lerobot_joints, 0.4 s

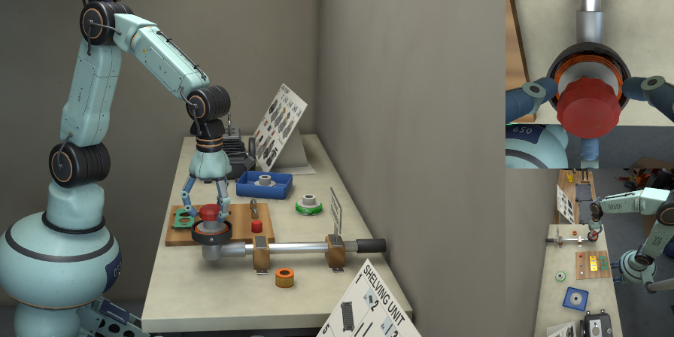R joints 33 1 112 7 58 78, 327 -209 142, 0 0 -100, -42 -91 0, 64, tips 0 -40 146, 35 20 147, -35 20 147. Torso joints 143. Base. Camera 452 -1462 673, -2 95 -32, 100 2 -1
{"j1.pos": 33.4, "j2.pos": 1.2, "j3.pos": 111.8, "j4.pos": 7.3, "j5.pos": 57.6, "j6.pos": 78.1, "grip.pos": 45, "thumb_x.pos": 0.0, "thumb_y.pos": -39.8, "thumb_z.pos": 146.3, "index_x.pos": 34.5, "index_y.pos": 20.2, "index_z.pos": 146.5, "middle_x.pos": -34.7, "middle_y.pos": 19.8, "middle_z.pos": 146.6, "t1.pos": 142.6, "forward.pos": 0.0, "left.pos": 0.0, "turn_left.pos": 0.0}

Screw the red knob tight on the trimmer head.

{"j1.pos": 33.5, "j2.pos": 1.4, "j3.pos": 111.6, "j4.pos": 7.4, "j5.pos": 57.8, "j6.pos": 27.7, "grip.pos": 45, "thumb_x.pos": 0.0, "thumb_y.pos": -39.1, "thumb_z.pos": 146.0, "index_x.pos": 34.6, "index_y.pos": 20.1, "index_z.pos": 146.5, "middle_x.pos": -35.1, "middle_y.pos": 19.8, "middle_z.pos": 146.6, "t1.pos": 142.6, "forward.pos": 0.0, "left.pos": 0.0, "turn_left.pos": 0.0}
